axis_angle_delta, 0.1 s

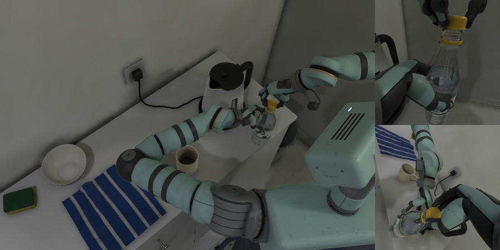R 408 50 270, 0 0 -100, 40 92 0, 23, tips 12 21 104, 18 56 105, 3 58 105. L 411 51 150, -33 -70 -63, -90 43 0, 51, tips 12 -8 104, 17 -72 105, 3 -71 105. Camera -175 359 1163, 51 -5 -86, -9 -100 0

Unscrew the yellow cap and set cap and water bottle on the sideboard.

right position: 0.5 -0.3 0.9; rotation: -0.04 -0.01 -1.00 0.8; gripper: 0.8; thumb: 0.1 2.0 -0.6; index: -0.1 -1.1 -0.3; middle: 0.1 -1.0 -0.4
left position: 0.0 0.0 0.1; rotation: -0.50 -0.87 -0.03 0.1; gripper: 3.7; thumb: 0.2 -2.7 -0.5; index: 0.0 1.7 -0.2; middle: 0.1 0.9 -0.1
